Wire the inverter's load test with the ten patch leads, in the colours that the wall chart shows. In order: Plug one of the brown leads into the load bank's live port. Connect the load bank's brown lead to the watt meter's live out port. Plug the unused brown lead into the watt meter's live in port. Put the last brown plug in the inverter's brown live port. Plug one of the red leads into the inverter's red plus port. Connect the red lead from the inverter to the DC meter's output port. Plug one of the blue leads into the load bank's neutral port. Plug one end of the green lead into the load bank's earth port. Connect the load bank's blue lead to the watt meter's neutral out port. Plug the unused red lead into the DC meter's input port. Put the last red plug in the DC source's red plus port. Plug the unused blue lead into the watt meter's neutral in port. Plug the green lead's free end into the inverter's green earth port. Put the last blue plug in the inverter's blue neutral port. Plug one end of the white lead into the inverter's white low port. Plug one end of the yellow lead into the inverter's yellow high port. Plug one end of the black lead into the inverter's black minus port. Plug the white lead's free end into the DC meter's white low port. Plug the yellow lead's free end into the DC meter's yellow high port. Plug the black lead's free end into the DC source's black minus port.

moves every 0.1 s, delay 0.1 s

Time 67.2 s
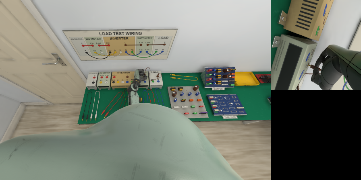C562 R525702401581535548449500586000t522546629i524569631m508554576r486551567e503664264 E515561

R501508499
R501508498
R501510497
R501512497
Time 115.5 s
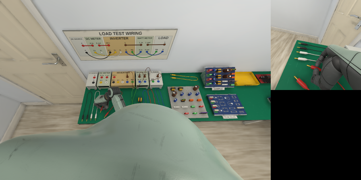C562 R432714325498597476406506534000t522544627i525567630m508555576r486552567e500665255 E515561

R505473521516503492500t503517491i503483489
R505474521516502492500t503518490i503482488
R505475522516502492500t503521489i503480487
R505477524516503491500t503519490i503481488
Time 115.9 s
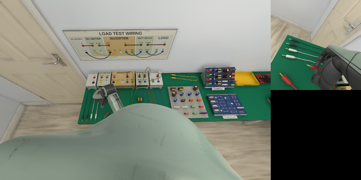C562 R435702335509600500409508540000t522544627i525567630m508555576r486552567e499665255 E515561

R506479526516503491500
R506481526516502492500t504520489i504479486
R506483528516502492500t503517491i503482489
R506486529516503491500t502513494i502486492m500500499r500500499
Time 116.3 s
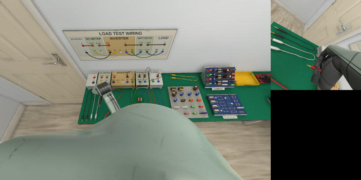C562 R438693348522595523412510546000t522544628i525567630m508555576r486552567e497665257 E515561

R507489530516503491500t503514493i503485491
R507491530516502492500t503517491i502483488r500500501
R507493531517502492500t503519489i501482487m500500501r500500501
R508495531517503492500t504521487i505480485
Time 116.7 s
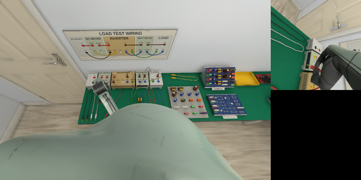C562 R443688365537580546416508553000t523544628i525566631m508555575r486552567e496664259 E515561

R508498531516503492500t504521488
R507500532516502491500
R507501532517502491500
R507501532517502492500
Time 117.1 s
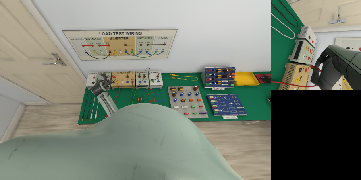C562 R446687378548564560419506558000t523544628i525566631m508555576r486552567e494664261 E515561

R508502532516502492500
R508502532516503492500
R507501532516502492500
R506501530514501493500
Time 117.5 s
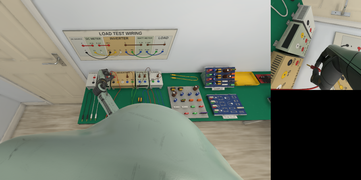C562 R450686393557541571422502562000t524544628i525566631m508555576r486552567e491663265 E515561

R505508521509501495500
R504513512505501498500
R503511505
R501504502501499500500
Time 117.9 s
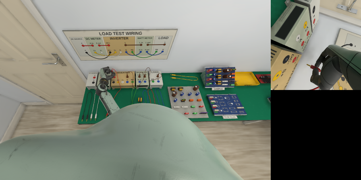C562 R452689400560532574422499563000t524544628i525566631m508555576r486552567e490662268 E515561

hold
hold
hold
hold
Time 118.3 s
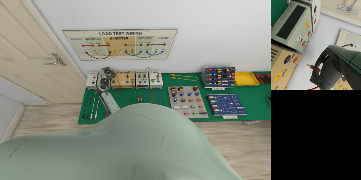C562 R452689400559531574422499563000t524544628i525566631m508555576r486552567e490662268 E515561

hold
hold
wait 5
R500508500499500499500
R501517500
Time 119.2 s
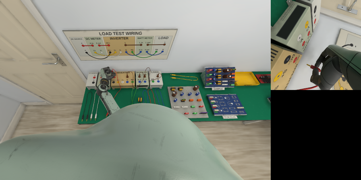C562 R452691400559532574422500563000t524544628i525566631m508555576r486552567e489662269 E515561

R501520501499500499500t502520489
R501519501
R501514500499500500500
R501510499
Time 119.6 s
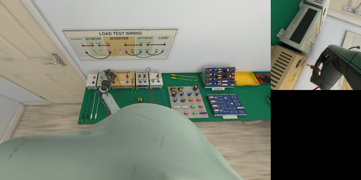C562 R452699400560532573422502563000t523544628i525566631m508555576r486552567e489661269 E515561

R500506500
R500505500
R500504500
R500504500
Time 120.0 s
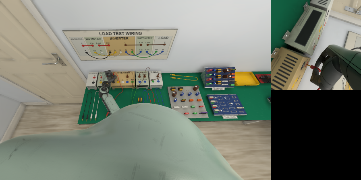C562 R452701400560532573422502563000t523544628i525566631m508555576r486552567e489661270 E515561

R500503500
R500503500
hold
hold
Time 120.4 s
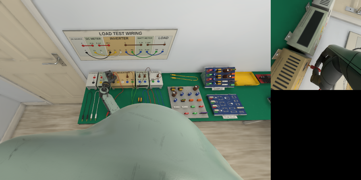C562 R452702401560532573422502563000t523544628i525566631m508555576r486552567e488661270 E515561

hold
R501502499t502523487i505477482
R501503499t503524486i506476481
R501503499t502524486
R501504499
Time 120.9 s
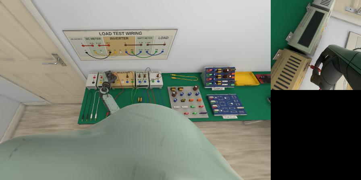C562 R452703400560532573422501563000t523544628i525567631m508555576r486552567e489661270 E515561

R501506498
R502507498
R502509498
R502510498
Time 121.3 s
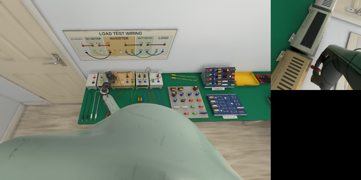C562 R452704400560532574422501563000t523545628i525567631m508555576r486552567e488661271 E515561

R502511497
R503511497
R503511497
Rt504524484i505476482
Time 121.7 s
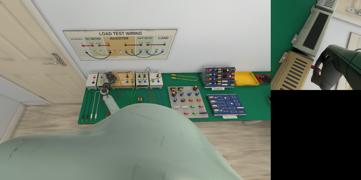C562 R452705401559532574422500563000t521545628i524567631m508555576r486552567e488661271 E515561

hold
hold
R502505498t503513493i503487492
R500501499500500500500t501500500i500499500
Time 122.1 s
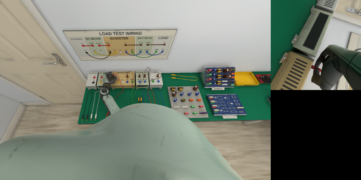C562 R452705401559532574422500563000t522545628i527568632m508555576r486552567e488661271 E515561

R500501499t500499500i498500499
R500500499t499499500i495500499
Rt500499500i499500499
Rt500498500i500501499
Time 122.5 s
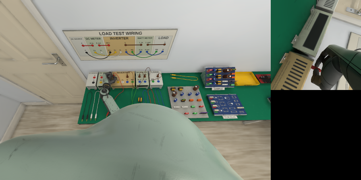C562 R452705400559532574422500563000t521543628i525569632m508555576r486552567e489661270 E515561

Rt500495500i499504499
Ri499504500
R498499498t500498500m500500501r500499501
R496498495i500501500m500499506r500498506
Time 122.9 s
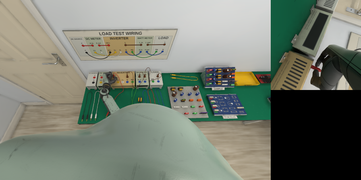C562 R452705400559532574422500563005t521539628i524573631m508555576r486552567e488661270 E515561

R492495490t501501500m500498509
R489489486499500500500m500498509r500499506
R488482483497500502500m500500507r500499506
R488478482494500504500m500500503r500499506
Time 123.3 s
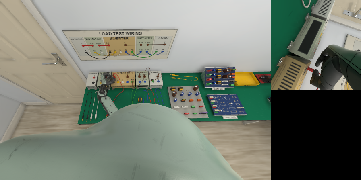C562 R447700394559534573422501562003t522540628i524573631m508552587r486550575e489662266 E515561

R490478483490500506500m500500503r500499504
R492479485488499508500
R492480485487499509500
R493482483486499509500
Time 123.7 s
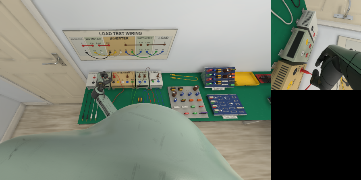C562 R443692386553553567421502561003t522540628i524573631m508552589r486549579e491663264 E515561

R494483481485498510500
R495485479485499510500
R495487477485499509500
R495490476485499509500
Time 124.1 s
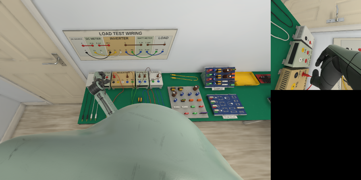C562 R440686376542573554419504558003t522540628i524573631m508552589r486549579e491663264 E515561

R496493476485499510500
R496495475485499509500
R497497475485499509500
R497499475485499510500
